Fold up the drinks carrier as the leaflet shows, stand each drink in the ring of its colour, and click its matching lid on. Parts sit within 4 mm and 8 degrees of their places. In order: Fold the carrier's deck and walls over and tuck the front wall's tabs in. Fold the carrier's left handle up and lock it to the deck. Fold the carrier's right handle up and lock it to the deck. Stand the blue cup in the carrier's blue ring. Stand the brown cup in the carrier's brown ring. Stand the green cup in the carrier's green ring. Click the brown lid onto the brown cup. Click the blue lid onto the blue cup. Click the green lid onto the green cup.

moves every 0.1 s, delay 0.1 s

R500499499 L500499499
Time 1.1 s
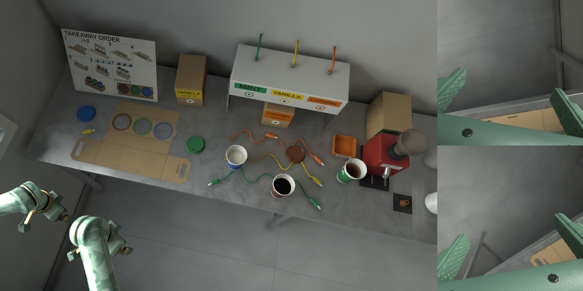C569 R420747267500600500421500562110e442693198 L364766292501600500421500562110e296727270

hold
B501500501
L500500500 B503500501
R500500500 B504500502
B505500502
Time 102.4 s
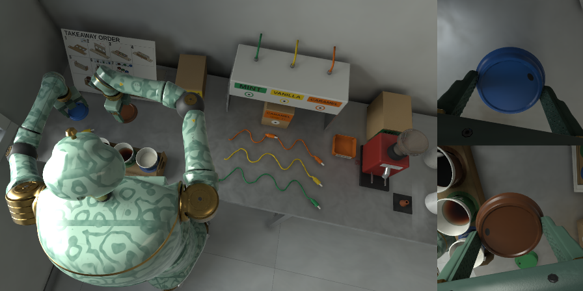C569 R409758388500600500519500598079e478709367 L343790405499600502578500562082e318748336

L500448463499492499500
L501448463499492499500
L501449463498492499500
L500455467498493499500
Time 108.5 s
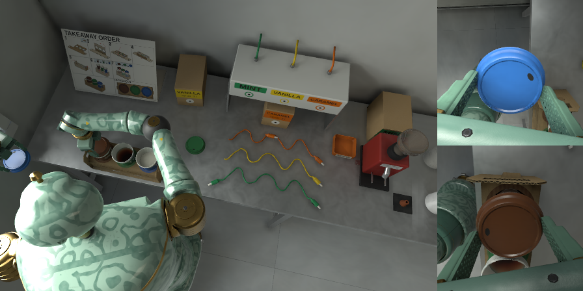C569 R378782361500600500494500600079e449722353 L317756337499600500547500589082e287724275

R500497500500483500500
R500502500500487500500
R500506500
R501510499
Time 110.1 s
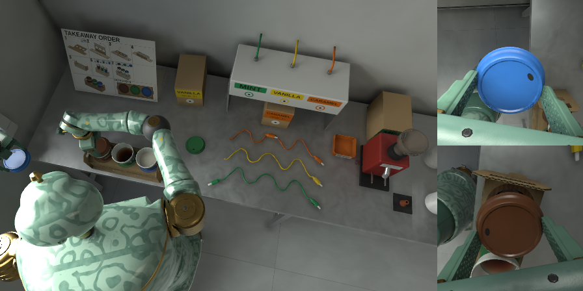C569 R378782361500600500478500598079e449722353 L317755336499600500547500589082e287724275

hold
R501496500500500500506
R501493499500503500500
R500495499500519500500
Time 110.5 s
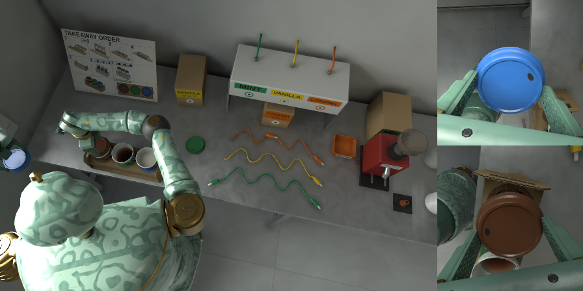C569 R378781361500600500479500598079e449721353 L317755337499600500547500589082e287724275

R500499500500533500500
R500504500500526500500
R501507500
R501509499
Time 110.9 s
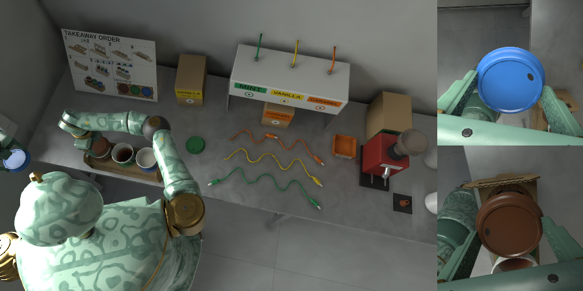C569 R378782361500600500512500599079e449723352 L317756337499600500547500589082e287724275

R500510500500500500500
R500510500
R501511500
R501512500
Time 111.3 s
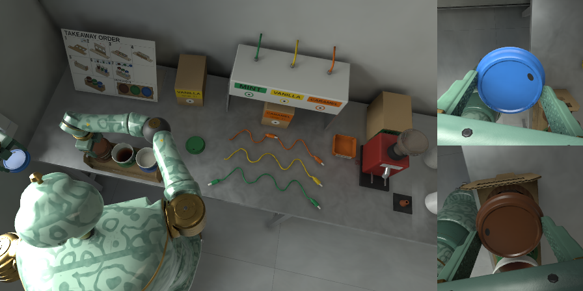C569 R378783361500600500512500599079e449724352 L317755336499600500547500589082e287723275

hold
hold
R501506500500500500509
R501501500
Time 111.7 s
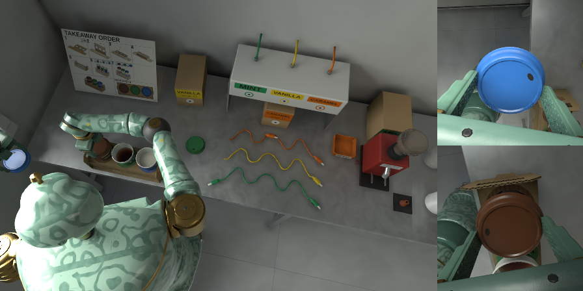C569 R378783361500600501512499599079e449724352 L317756336499600500547500589082e287724275

R500498500
R500496500
hold
R500498499500500500509
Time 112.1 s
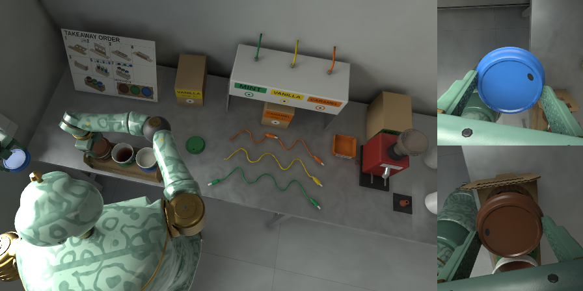C569 R378782361500600500512500599079e449724352 L317755337499600500547500589082e287724275

hold
R501499500
R501499500500500500506
R500497500
R500495500500499500500
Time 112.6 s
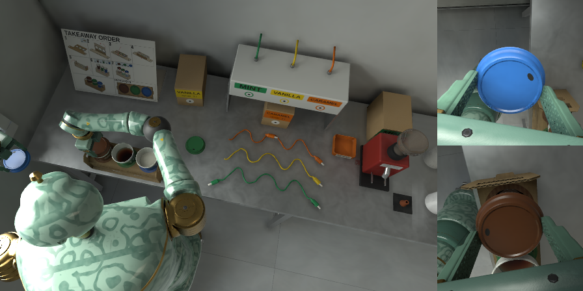C569 R378782361500600500512500599079e449723352 L317755336499600500547500589082e287724275

R500496499500493500500e500500500
R501499499500487500500
R501503499500490500500
R500505500
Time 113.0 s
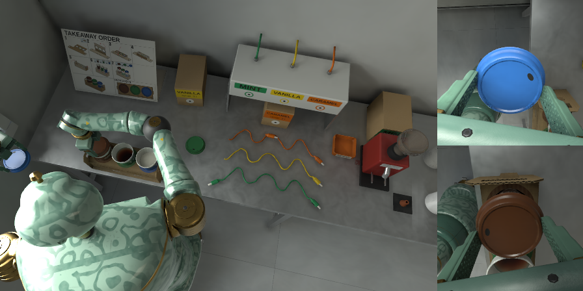C569 R378781361500600500500500600079e450723353 L317756336499600500547500589082e287724275

R500507500
R500508500
R500508499
R501509499
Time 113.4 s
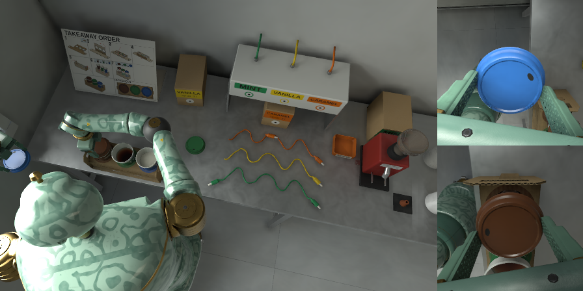C569 R378784361500600500499500600079e449724352 L317755336499600500547500589082e287724275

R501511500
R501513500
hold
R501513500
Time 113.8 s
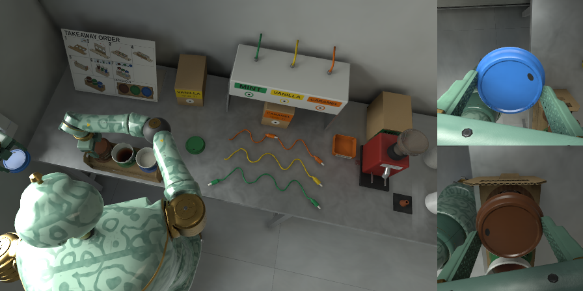C569 R378784361499600501500499600079e449724352 L317755336499600500547500589082e287724275

hold
hold
R501506500499499499509
R501500500
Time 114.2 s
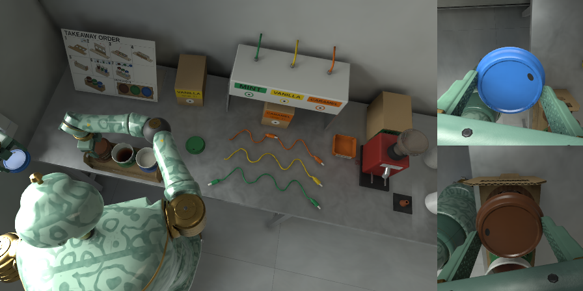C569 R378784361500600500500500600080e449724352 L317756336499600500547500589082e287724275

R500497500
R501496499500500500500
R501495499501500500509
R500497500500500500497
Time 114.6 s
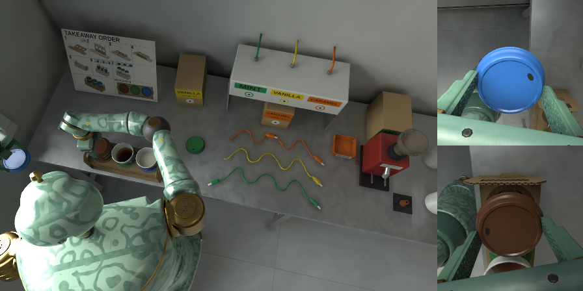C569 R378783361500600500499500600079e449723352 L317755336499600500547500589082e287724275

R500499500500500500496
hold
hold
R500501500500500500497
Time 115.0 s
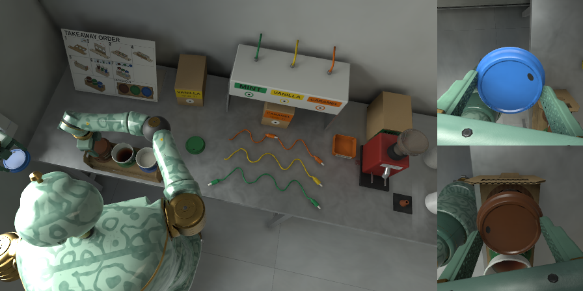C569 R378782361500600500499500600075e449723352 L317755336499600500547500589082e287724275

R500501500500500500496
hold
hold
hold
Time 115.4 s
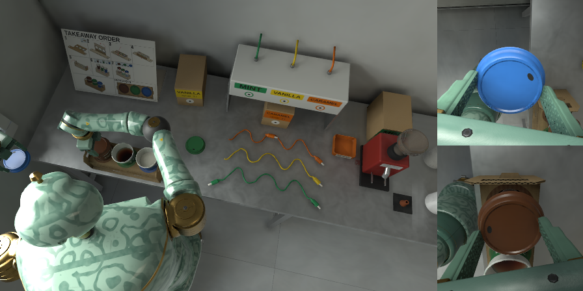C569 R378782361500600500499500600072e449723352 L317755336499600500547500589082e287724275

hold
hold
hold
hold
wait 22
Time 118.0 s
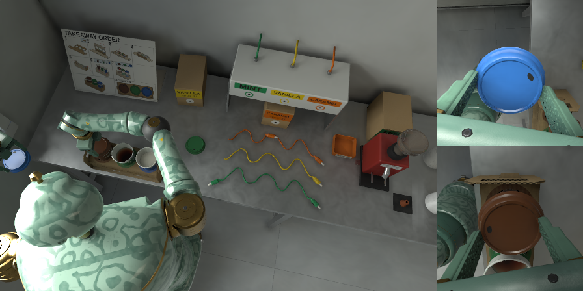C569 R378782361500600500499500600072e449723352 L317756336499600500547500589082e287724275

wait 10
R500500499500500500530
R501497499500500500538 L504500500
R505483500 L522502501
R514470500 L542505503
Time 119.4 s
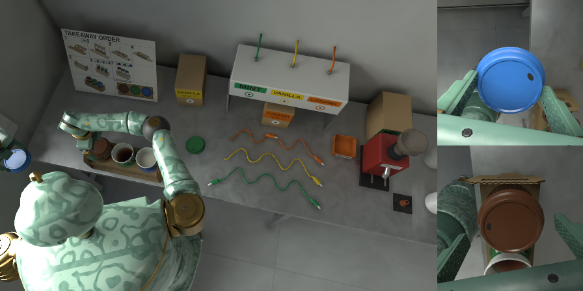C569 R378780361500600500499500600110e450721353 L321756337500600500547500589082e288724276

R533470500 L558507504
R552478499499501500500e551493514 L567508505
R562487501 L570508505
R564494503499501500500 L570508505e532506546
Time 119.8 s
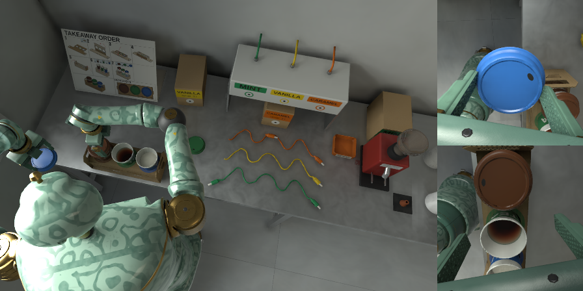C569 R397770361500600500500500600110e469717358 L347760339499600500546501589082e296725293

R564501504 L569508505e538507546
R564508506500501499500 L569509504e543506544
R563512507 L570509504e547505541
R563513508499501499500 L570508505e552505538
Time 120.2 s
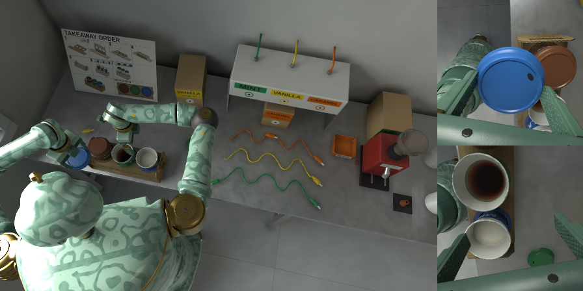C569 R424772364499600501501499600110e496718357 L377763341499600500546501589082e313727312

R562516508 L569509505e556506533
R561519509500501500500 L569509505e559506528
R557524511500501500500 L569509505e562506522
R553531512500501499500 L568508505501500499500e562506516
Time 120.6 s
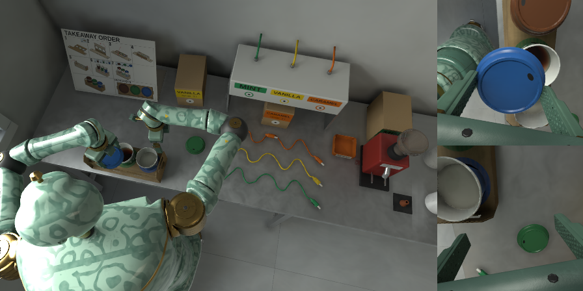C569 R449780369499600500502500600110e519720347 L406767344499600499546501589082e338729325

R549537513500501499500 L560507505e557506510
R545540513 L549507504e547506504
R538536513500501500500 L528504502e527504501
R529528510 L509501501e509503500
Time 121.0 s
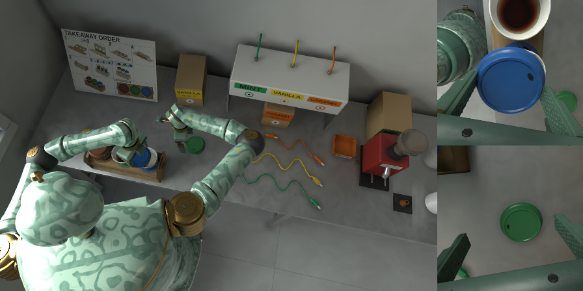C569 R469796375500600499503501600110e529725339 L427770345499600500546501589082e358730328

R516516505
hold
hold
hold
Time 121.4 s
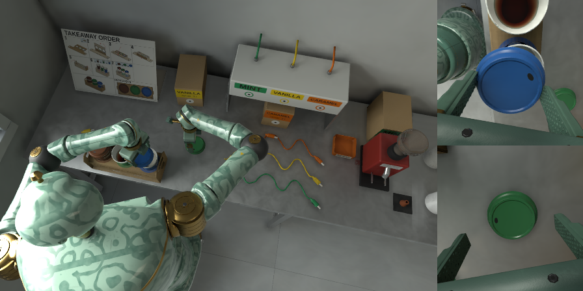C569 R473801376500600500504500600110e531726337 L427770346500600500546500589082e358731328

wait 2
R499500500
L500499500
hold
R499499499
hold
L500503500
L503517506
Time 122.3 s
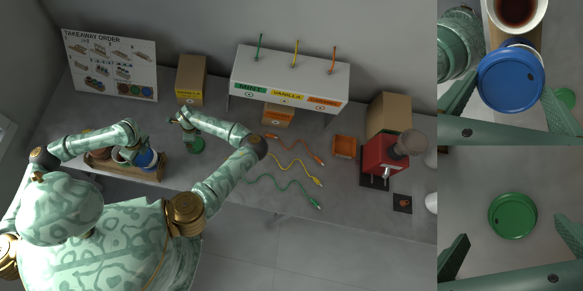C569 R472801376500600500504500600110e530726338 L427770346500600500546500589082e358731328

L506531511
L505533508
L502526503
L500517500e503516493
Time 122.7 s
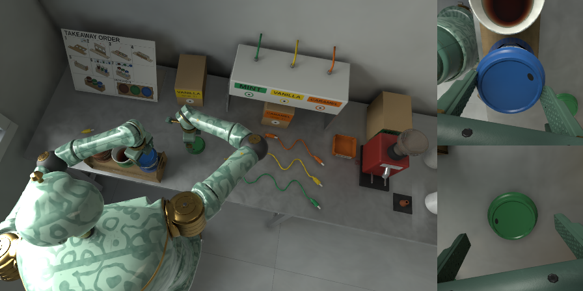C569 R472801376500600500504500600110e530726338 L429780349500600499546500589082e361739326

L500511500
L500511501
L499514501500500500497
L499515500
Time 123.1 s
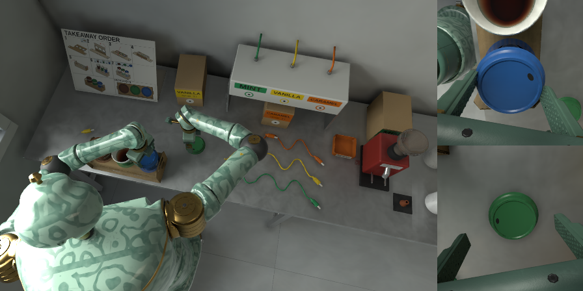C569 R472800376500600500504500600110e530726338 L429784349500600500547500589082e362742324

hold
hold
hold
hold
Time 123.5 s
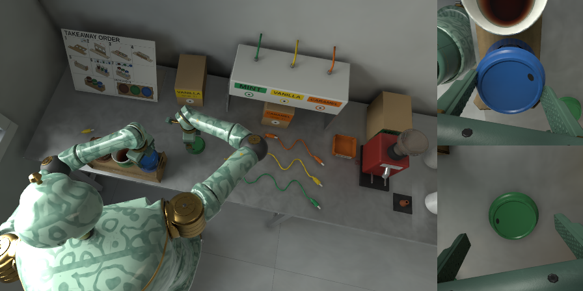C569 R472801376500600500504500600110e530726338 L429784349500600500547500588082e362742324

L499507501500500500509
L499501501
L499498501
L500496500
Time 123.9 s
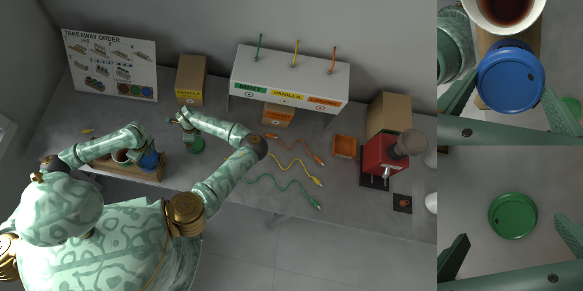C569 R473801376500600500504500600110e530726338 L429784349500600499547500588083e362742324

L500496499
hold
R500500500 L500499500500500500497
hold
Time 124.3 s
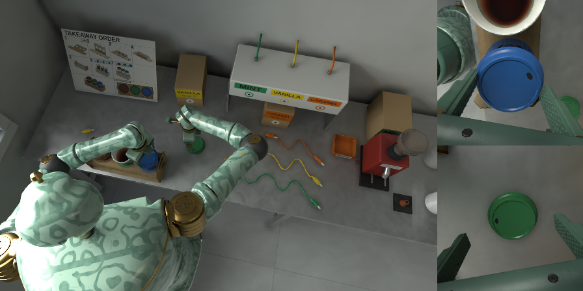C569 R472801376500600500504500600110e530726338 L429783349500600500547500588080e361741325

hold
hold
L500500500500500500522
hold
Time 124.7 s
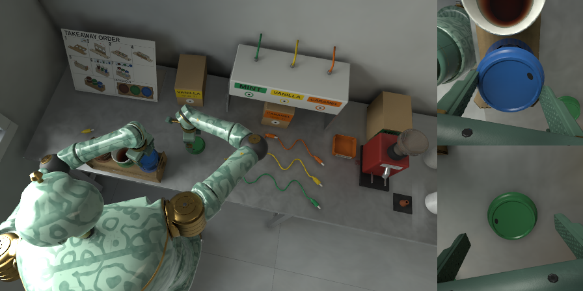C569 R472801376500600500504500600110e530726338 L429783349500600500547500588081e361741325

hold
hold
L496490501
L491474504
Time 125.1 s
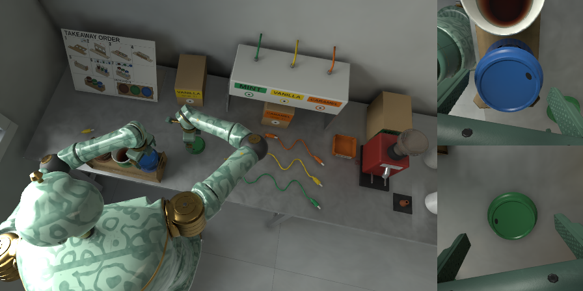C569 R472801376500600500504500600110e530726338 L429782349500600500547500588102e361741325

L477465511
L458468521e468479505
L445472527e461484501
L441474529e461484498
